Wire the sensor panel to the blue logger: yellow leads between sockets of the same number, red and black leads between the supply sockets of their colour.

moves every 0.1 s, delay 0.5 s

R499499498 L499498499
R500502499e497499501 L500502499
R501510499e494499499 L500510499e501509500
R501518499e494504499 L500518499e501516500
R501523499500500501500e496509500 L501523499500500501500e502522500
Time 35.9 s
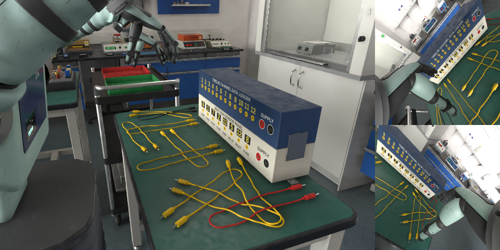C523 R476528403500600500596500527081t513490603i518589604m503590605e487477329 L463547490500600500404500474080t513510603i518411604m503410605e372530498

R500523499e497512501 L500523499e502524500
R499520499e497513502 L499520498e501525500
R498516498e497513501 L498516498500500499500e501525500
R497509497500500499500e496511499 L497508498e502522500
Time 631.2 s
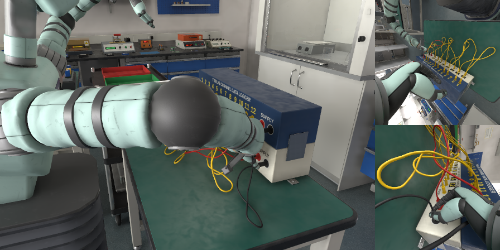C523 R544603414555582516478495598000t514531604i514546605m505537554e496533328 L462516524551571549468463587009t513476604i513445605m505463562e374512532

hold
hold
R505500499
R501500498
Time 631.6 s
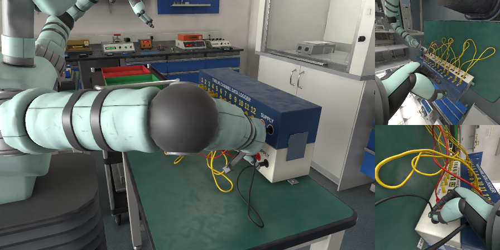C523 R544603415555582516478495597000t515530605i514544604m505538553e496535329 L461516523551571549468463587009t513476604i513445605m505463562e374512532

R498499498
R496499497
hold
R497499498
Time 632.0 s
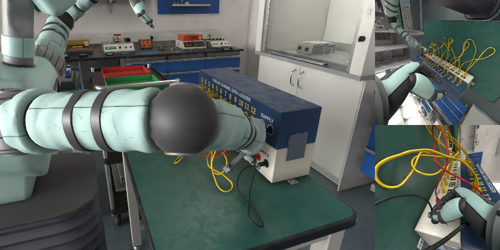C523 R545603415555582516478495597000t515529605i515544604m505538553e496535329 L462516524551571548468463587009t513476604i513445605m505463562e375512532

hold
hold
hold
Rt501507498i501495498m500500502
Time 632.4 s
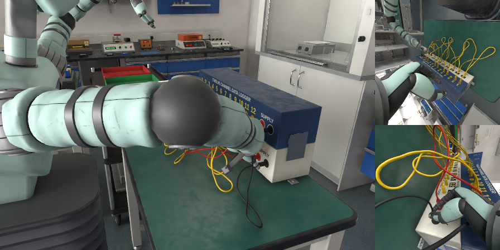C523 R544603414555582516478495598000t513530605i514545605m505538553e496532329 L463516524551571548468463587009t513476604i513445605m505463562e374512532

Rt501499500i500503500m500499503
Rt501494500i499508500m500499508
Rt501493500i499508500m500499504
Rm500500502
Rt500498500m500500502
hold
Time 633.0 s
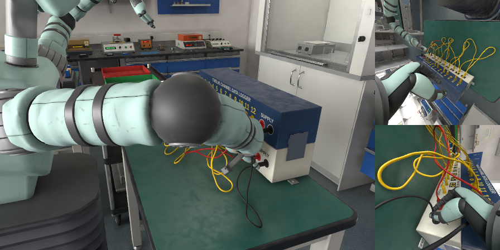C523 R544603414555582516479495598000t512531604i514546605m505538553e495532328 L462516524551571548468463587009t513476604i513445605m505463562e374512532

Ri500500501
Ri500499500m500500502
Ri500499500
hold
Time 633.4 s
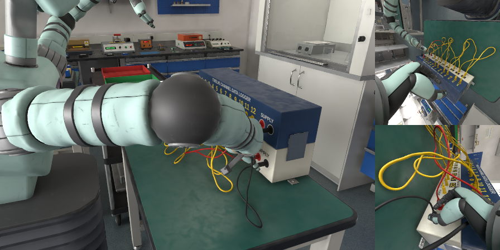C523 R543603414555582516479495598008t513525604i513554605m505537559e495532328 L462516524551571548468463587009t513476604i513445605m505463562e374512532

R498498499
R496495499
R493492498
R487487496
R481482494
R477476493e492496481
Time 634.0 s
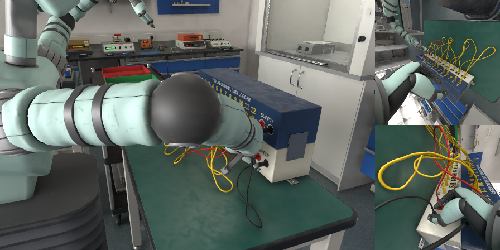C523 R543603414555582516479495598008t513525604i513554605m506537562e495532328 L462516524551571548468463587009t513476604i513445605m505463562e374512532

R476473492e489498478
R480470492e488490483
R484466494e488484488
R487463495e488484490
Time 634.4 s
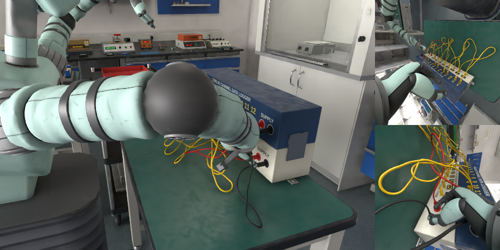C523 R540599413556582516478495598008t513525604i513554605m506537562e494528327 L462516524551571548468463587009t513476604i513445605m505463562e374512532

R489460494
R492458492
R494457488498500500500
R495458481496499499500
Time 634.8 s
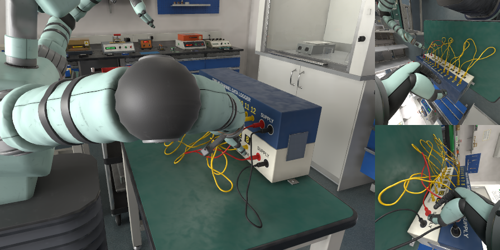C523 R531587410556581516479495598008t513525604i513554605m506537562e489525318 L462516524551571549468463587009t513476604i513445605m505463562e374513532

R495460475495498497500
R496462470493497496500
R497463466492497496500
R497463465492497496500
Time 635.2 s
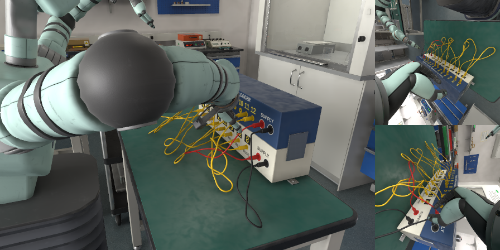C523 R527569407556582516479495598008t513525604i513554605m506537562e482518312 L462516524551571548468463587009t513476604i513445605m505463562e374513532

R497464464491497496500
R497464464491497496500
R498463464491497495500
R498463464491497495500
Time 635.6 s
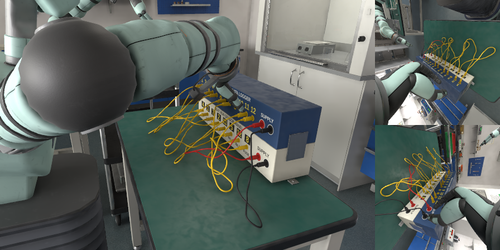C523 R525552395559580511475505597008t513525604i513554605m506537562e474515305 L462516524551571548468463587009t513476604i513445605m505463562e374513532

R497464465491498495500
R498466467492498495500
R498470470493498496500
R499477478494499497500
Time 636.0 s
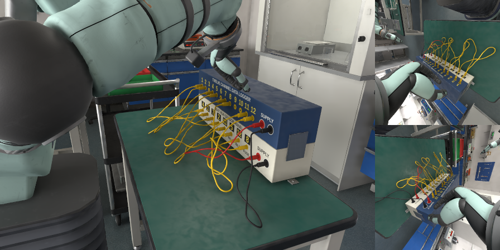C523 R524536380563577504471519594008t513525604i513554605m506537562e466515299 L462516524551571548468463587009t513476604i513445605m505463562e374513532

R500486486496500498500
R500492493
hold
hold
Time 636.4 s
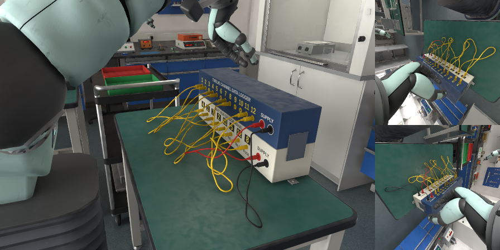C523 R522521365569573499468532589008t513525604i513554605m506537562e462515296 L462516524551571549468463587009t513476604i513445605m505463562e374512532

hold
hold
hold
hold
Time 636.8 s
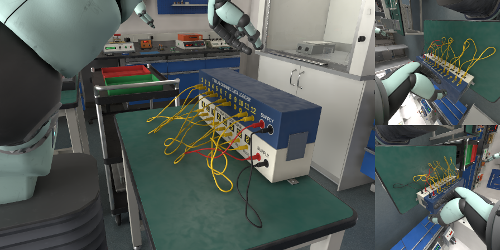C523 R522516359570571496468536587008t513525604i513554605m506537562e461514296 L462516524551571549468463587009t513476604i513445605m505463562e374512532

hold
hold
hold
hold
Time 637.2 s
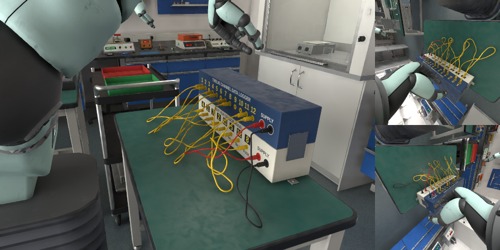C523 R522516359570571496468536587008t513525604i513554605m506537562e462514296 L462516524551571549468463587009t513476604i513445605m505463562e374512532

hold
hold
hold
hold
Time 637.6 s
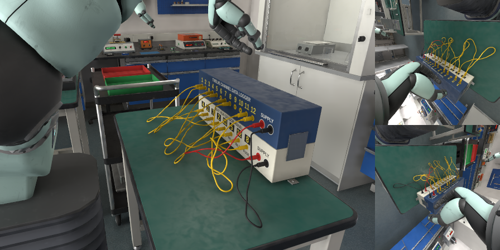C523 R522516359570571496468536587008t513525604i513554605m506537562e462514296 L462516524551571549468463587009t513476604i513445605m505463562e374512532

done
